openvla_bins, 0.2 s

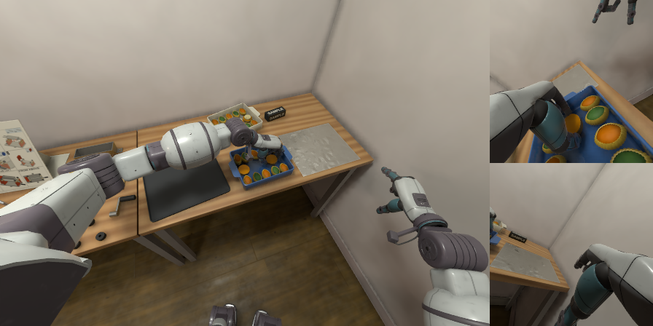R 480 94 657, 9 6 99, 14 -99 4, 86, tips 21 -14 152, 22 130 153, 9 54 93. L 119 -20 866, 14 54 83, -92 38 -9, 26, tips 21 -29 153, 21 -96 155, 9 -54 83. Base. Head 9 53. Camera 1519, 0 -60 -80

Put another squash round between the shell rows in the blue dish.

128 128 128 128 128 128 184 128 128 128 128 128 128 128 128 128 128 128 128 128 128 128 57 128 129 128 128 127 128 128 128 129 128 128 128 128 128
